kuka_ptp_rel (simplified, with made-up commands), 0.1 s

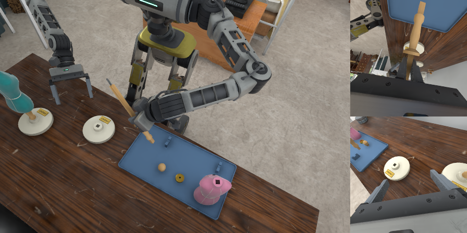R joints 76 62 -99 120 -134 29 -145, 470 -130 100, 55 54 -63, 70 -72 0, 110. L joints 80 52 -80 93 -64 70 -57, 474 143 167, -2 -63 -78, 100 -4 0, 11. Torso joints 355. Base. Camera 794 389 794, -52 -17 -84, -43 90 8

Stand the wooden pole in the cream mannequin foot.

R: PTP_REL {A1 0.00, A2 0.02, A3 -0.02, A4 -0.02, A5 0.03, A6 -0.05, A7 -0.03}
L: PTP_REL {A1 -2.32, A2 -3.02, A3 2.01, A4 -1.68, A5 2.89, A6 -3.09, A7 -1.64}
L: GRIP(0.0)
